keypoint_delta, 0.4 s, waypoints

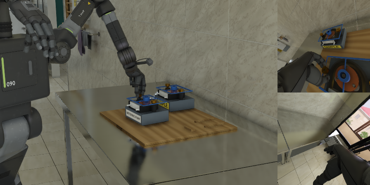R -273 165 1191, 0 100 0, 77 0 -64, 96, tips 15 -12 123, 21 106 124, 4 106 125, -13 107 122, -28 104 102. L -7 494 2026, 1 100 0, -35 0 -94, 30, tips 15 -24 125, 23 -69 125, 7 -69 125, -10 -40 66, -22 -39 59. Camera 616, 0 23 97, 100 2 0

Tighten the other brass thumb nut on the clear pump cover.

R499499501500501500500500500 L499501501501500499495500501t500500500i500500500m500500500r500500500l500500500
